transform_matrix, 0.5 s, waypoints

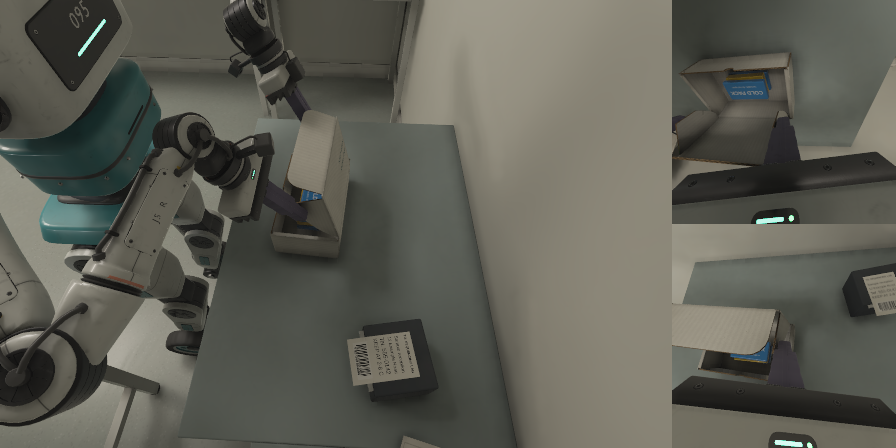R 457 -147 158, 51 13 -85, -9 -98 -20, 0. L 479 78 157, 48 -21 -85, 9 98 -19, 0. Base. Camera 537 -519 703, -1 54 -84, 100 3 0
right matrix: 0.856 -0.092 0.508 0.457 -0.180 -0.975 0.127 -0.147 0.484 -0.200 -0.852 0.158; gripper: 0.000
left matrix: -0.872 0.087 0.481 0.479 -0.020 0.977 -0.213 0.078 -0.488 -0.195 -0.851 0.157; gripper: 0.000
base: 0.000 0.000 0.000

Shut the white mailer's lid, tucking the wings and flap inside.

right matrix: 0.858 -0.089 0.506 0.428 -0.179 -0.975 0.131 -0.142 0.482 -0.203 -0.852 0.118
left matrix: -0.873 0.087 0.480 0.449 -0.024 0.975 -0.221 0.079 -0.488 -0.204 -0.849 0.118
